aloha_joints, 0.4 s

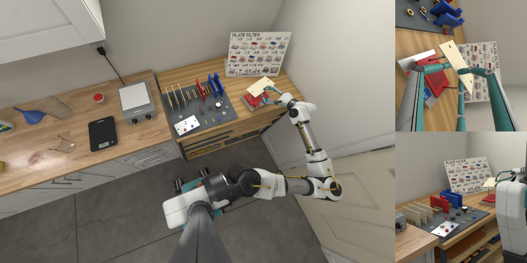R joints 118 123 -107 116 100 -36 26, 475 -646 176, 90 11 -42, 37 -70 61, 30, tips 0 -29 199, -4 -2 191, -26 15 200. Torso joints 334. Base. Camera 67 -32 973, 34 -13 -93, -36 -93 -1
[2.053, 2.153, -1.873, 2.026, 1.737, -0.633, 0.450, 0.17, 0.000, -0.029, 0.199, -0.004, -0.002, 0.191, -0.026, 0.015, 0.200, 0.334, 0.000, 0.000, 0.000]

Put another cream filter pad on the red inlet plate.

[2.241, 2.238, -2.017, 1.913, 1.977, -0.563, 0.289, 0.21, 0.000, -0.024, 0.198, -0.023, -0.013, 0.180, -0.012, 0.020, 0.197, 0.334, 0.000, 0.000, 0.000]
